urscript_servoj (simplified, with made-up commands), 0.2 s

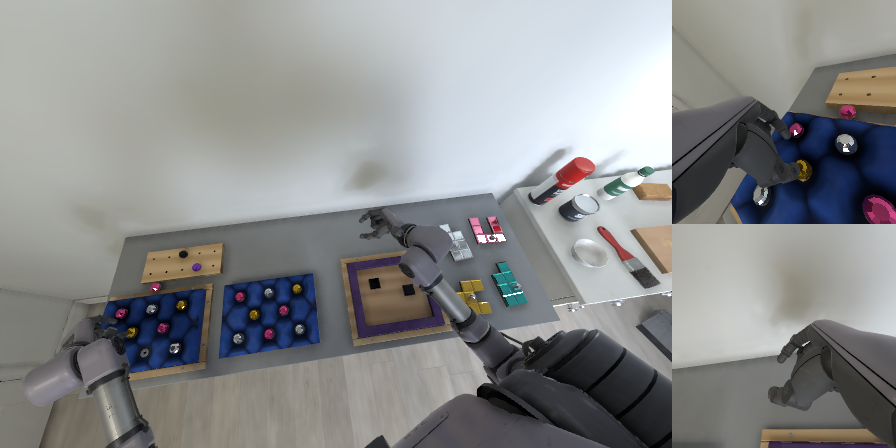R joints -19 18 129 16 -55 69, 438 -271 152, 39 63 -67, 79 -60 -11, 22, tips 15 21 125, 23 72 126, 5 43 74, -11 40 66, -27 38 59. L joints 13 26 84 11 -57 30, 566 485 79, 12 -5 -99, -88 -46 -8, 23, tips 15 -20 124, 23 -72 126, 5 -44 74, -11 -40 65, -27 -38 59. Torso joints 529. Base. Camera 214 -33 802, 39 -23 -89, -52 -85 0
right: servoj([-0.3319, 0.3150, 2.2508, 0.2838, -0.9620, 1.1984])
right: rq_move(196)
right: set_thumb([0.015, 0.021, 0.125])
right: set_index([0.023, 0.072, 0.126])
right: set_middle([0.005, 0.043, 0.074])
right: set_ring([-0.011, 0.040, 0.066])
right: set_little([-0.027, 0.038, 0.059])
left: servoj([0.2255, 0.4486, 1.4594, 0.1953, -0.9996, 0.5218])
left: rq_move(194)
left: set_thumb([0.015, -0.020, 0.124])
left: set_index([0.023, -0.072, 0.126])
left: set_middle([0.005, -0.044, 0.074])
left: set_ring([-0.011, -0.040, 0.065])
left: set_little([-0.027, -0.038, 0.059])
set_torso([0.529])
set_base([0.000, 0.000, 0.0000])

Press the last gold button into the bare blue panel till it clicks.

right: set_index([0.022, 0.072, 0.126])
right: set_middle([0.005, 0.044, 0.073])
right: set_ring([-0.011, 0.040, 0.065])
left: servoj([0.2226, 0.4584, 1.4339, 0.2347, -0.9338, 0.5183])
left: set_ring([-0.011, -0.040, 0.066])
left: set_little([-0.027, -0.037, 0.059])
set_base([0.000, 0.000, 0.0001])
